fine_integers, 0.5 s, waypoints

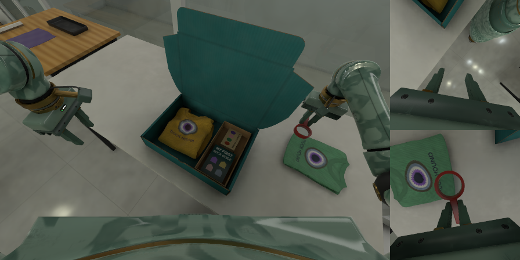R 471 -429 97, 0 -1 -100, 53 85 -1, 15. L 359 319 203, 0 0 -100, -100 10 0, 50. Base. Head 0 57. Camera 134 0 564, 54 0 -84, 0 -100 0
47129,-42883,9708,8690,30187,-129,1523,35866,31912,20326,21122,-23248,-48,5042,0,0,0,-5,10002

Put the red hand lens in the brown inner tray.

47129,-42863,9706,8862,30116,-247,1089,35830,31897,20294,21120,-23249,-44,5042,629,4819,-1186,-5,9982
